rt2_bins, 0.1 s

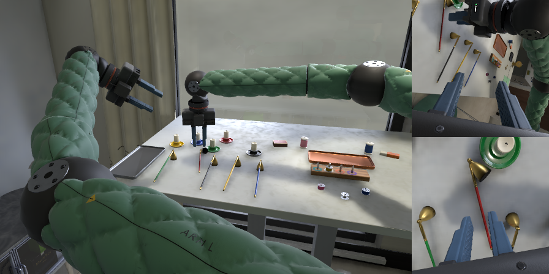R 1036 -62 67, 0 0 -100, -58 -82 0, 22. L 1003 116 252, -26 -79 -55, -39 -44 81, 45. Camera 236 468 457, 77 -53 -36, -58 -82 -1

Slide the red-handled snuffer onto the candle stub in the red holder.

0 128 128 120 128 128 128 208 128 128 128 128 128 128 151
